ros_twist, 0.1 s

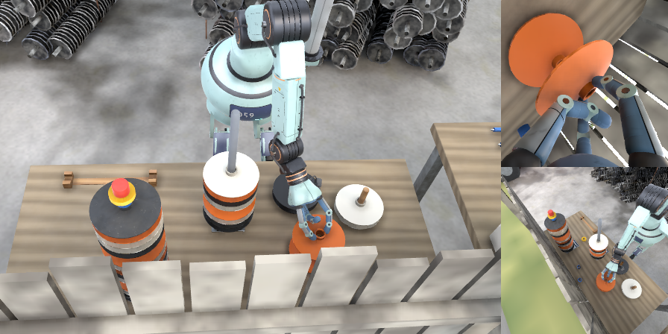R 550 146 105, 71 35 -61, 55 26 79, 34, tips 0 28 102, 22 9 149, -21 9 149. Base. Camera 1224 -177 1335, -59 10 -80, 7 99 7

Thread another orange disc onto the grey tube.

twist: {linear: {x: -0.017, y: -0.034, z: 0.193}, angular: {x: 0.00, y: 0.00, z: 0.00}}
gripper: {position: 0.019}
thumb: {thumb_x: 0.000, thumb_y: 0.000, thumb_z: 0.000}
index: {index_x: 0.000, index_y: 0.000, index_z: 0.000}
middle: {middle_x: 0.000, middle_y: 0.000, middle_z: 0.000}
cmd_vel: {linear: {x: 0.000, y: 0.000}, angular: {z: 0.00}}
